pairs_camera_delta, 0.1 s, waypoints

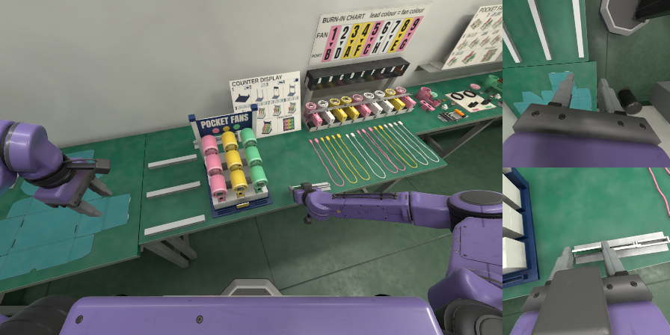R 202 90 825, -12 -16 98, 99 -13 10, 56. L -380 87 476, 0 58 81, 0 81 -58, 46. Base. Head 0 54. Camera 761, 0 -58 -81

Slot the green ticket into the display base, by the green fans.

R: position x=+0 y=+0 z=+0 grip=-17 | L: position x=+1 y=+0 z=+1 rotation rx=+0.0 ry=-0.1 rz=-0.2 | base forward=-1 left=+0 turn_left=+0.0 | head pan=+0.4 tilt=-0.5
